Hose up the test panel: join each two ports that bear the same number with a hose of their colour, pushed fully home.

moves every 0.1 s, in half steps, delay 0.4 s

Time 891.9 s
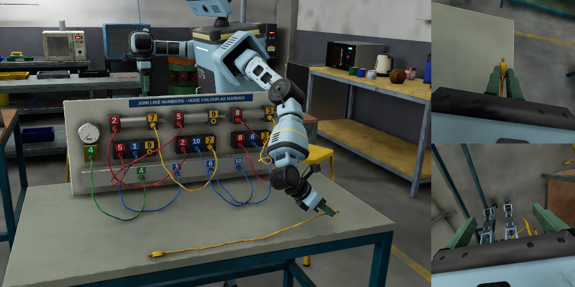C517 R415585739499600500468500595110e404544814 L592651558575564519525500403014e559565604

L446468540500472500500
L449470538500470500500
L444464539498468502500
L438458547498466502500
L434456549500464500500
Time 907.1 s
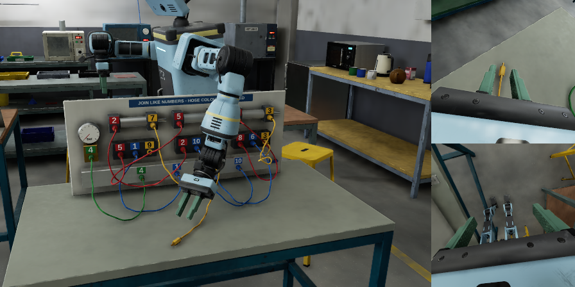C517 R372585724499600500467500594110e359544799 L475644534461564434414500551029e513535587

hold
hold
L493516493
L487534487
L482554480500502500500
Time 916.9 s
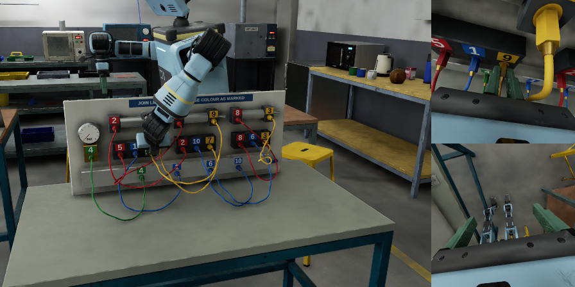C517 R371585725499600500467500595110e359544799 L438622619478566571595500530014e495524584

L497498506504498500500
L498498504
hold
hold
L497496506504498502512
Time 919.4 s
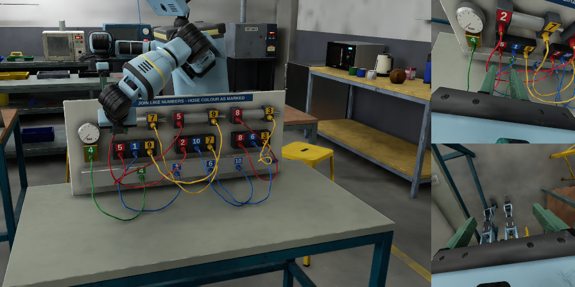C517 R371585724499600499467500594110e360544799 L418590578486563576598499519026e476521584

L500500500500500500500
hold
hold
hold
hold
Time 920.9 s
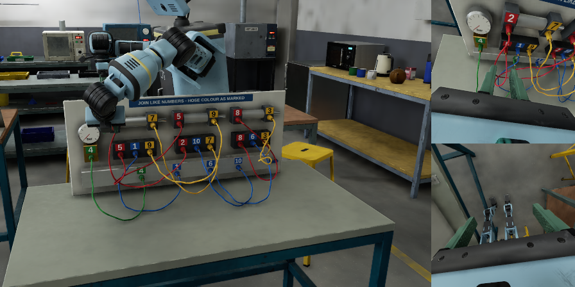C517 R371585724499600500467500594110e360544799 L413588574488563577599500515026e467524584

done
